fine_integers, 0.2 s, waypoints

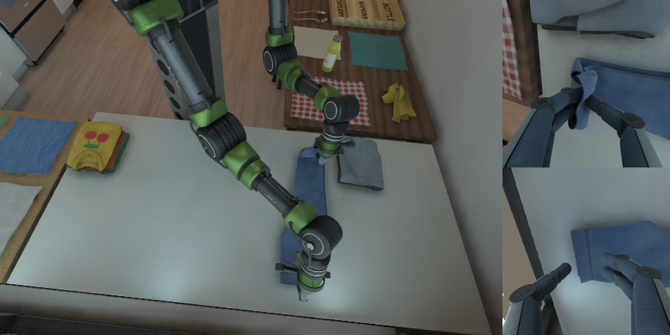R 691 -337 72, -2 5 -100, -58 81 5, 44, tips 0 -31 145, 12 30 147, -12 30 147. L 501 37 88, -18 24 -96, 56 -77 -30, 0, tips 0 6 142, 12 -7 145, -12 -8 146. Base. Camera 609 -499 838, -29 38 -88, 76 65 3
69079,-33723,7230,9580,-29844,-776,4357,0,-3079,14545,1151,2981,14675,-1152,2996,14680,50058,3724,8818,-27141,-8842,1382,0,0,626,14208,1151,-729,14511,-1152,-779,14561,0,0,0

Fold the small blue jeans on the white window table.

69140,-33692,7243,9529,-29884,-790,4355,0,-3095,14545,1151,3000,14673,-1152,3015,14678,51636,1407,7912,-25667,-8364,2001,0,0,-206,13805,1152,16,14150,-1152,203,14137,-16,-7,-2
